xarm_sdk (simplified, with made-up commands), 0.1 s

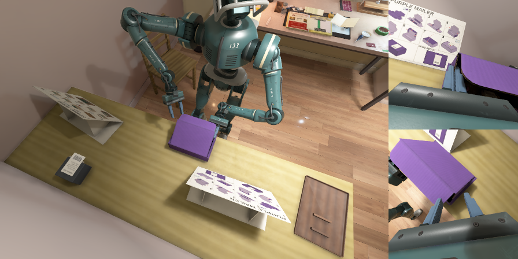R 445 -105 167, 44 41 -80, 85 -48 23, 51. L 451 129 101, 99 12 3, 12 -99 5, 2. Base. Camera 865 234 1007, -40 -22 -89, -45 89 -2
right.set_servo_cartesian([444.9, -105.0, 167.3, 164.0, -34.1, 69.8])
right.set_gripper_position(398)
left.set_servo_cartesian([450.6, 129.5, 101.4, 57.3, -86.8, 129.9])
left.set_gripper_position(15)
base.move(0.0, 0.0, 0.0)

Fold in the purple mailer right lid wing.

right.set_servo_cartesian([447.7, -94.4, 168.9, 167.1, -28.6, 72.7])
left.set_servo_cartesian([451.3, 129.8, 100.4, 68.2, -86.9, 118.9])
left.set_gripper_position(0)
